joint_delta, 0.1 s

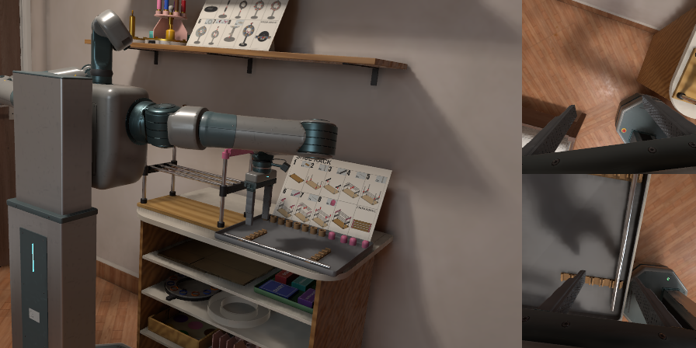R joints 99 76 -113 135 -98 79 -28, 398 -381 98, 0 0 -100, -100 5 0, 90. L joints 94 84 -77 122 -80 104 -118, 419 480 261, 0 0 -100, 39 -92 0, 128. Torso joints 664. Base. Camera -956 -1132 602, 85 47 -22, 50 -86 8

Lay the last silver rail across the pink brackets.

R498512498499495498488500 B500500500
